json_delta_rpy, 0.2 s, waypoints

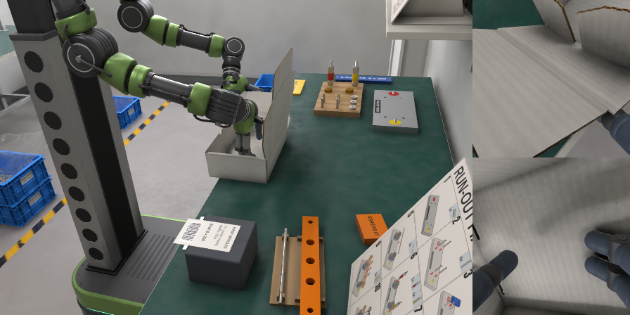R 496 -40 831, 7 36 -93, -18 -91 -37, 55, tips 0 -37 145, 12 35 147, -12 35 147. L 449 152 844, 70 -40 -59, -69 -61 -39, 56, tips 0 37 145, 12 -36 147, -12 -35 147. Base. Camera 800 -1049 1417, -29 81 -51, 95 30 -7

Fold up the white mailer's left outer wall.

{"right": {"position": {"x": -2.1, "y": -1.3, "z": -7.8}, "rotation": {"roll": 0.3, "pitch": -0.1, "yaw": 0.4}, "grip": 0.54, "thumb": {"thumb_x": 0.0, "thumb_y": 0.2, "thumb_z": 0.0}, "index": {"index_x": 0.0, "index_y": 12.0, "index_z": 1.1}, "middle": {"middle_x": 0.0, "middle_y": 12.5, "middle_z": 1.0}}, "left": {"position": {"x": 6.8, "y": -31.1, "z": 28.2}, "rotation": {"roll": 11.4, "pitch": -7.3, "yaw": -13.7}, "grip": 0.43, "thumb": {"thumb_x": 0.0, "thumb_y": -2.1, "thumb_z": 1.0}, "index": {"index_x": 0.0, "index_y": 0.6, "index_z": 0.2}, "middle": {"middle_x": 0.0, "middle_y": 0.7, "middle_z": -0.9}}, "base": {"forward": -0.7, "left": -0.4, "turn_left": 0.0}}
